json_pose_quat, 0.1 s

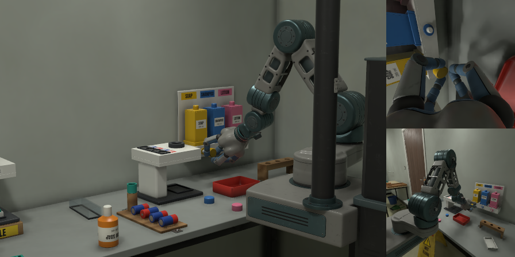R 592 -157 92, 80 -6 -60, -37 74 -56, 17, tips 0 -29 155, 9 0 157, 0 7 156, -31 0 156. Base. Camera -803 1274 528, 71 -68 -16, -69 -72 -1
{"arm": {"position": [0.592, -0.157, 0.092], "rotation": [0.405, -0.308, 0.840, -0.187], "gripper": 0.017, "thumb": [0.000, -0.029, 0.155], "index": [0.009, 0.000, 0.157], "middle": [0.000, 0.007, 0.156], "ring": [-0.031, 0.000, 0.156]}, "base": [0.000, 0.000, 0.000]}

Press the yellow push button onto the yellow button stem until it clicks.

{"arm": {"position": [0.594, -0.158, 0.090], "rotation": [0.404, -0.309, 0.841, -0.186], "gripper": 0.003, "thumb": [0.000, -0.005, 0.143], "index": [-0.031, 0.000, 0.122], "middle": [0.000, -0.032, 0.121], "ring": [0.011, 0.001, 0.129]}}
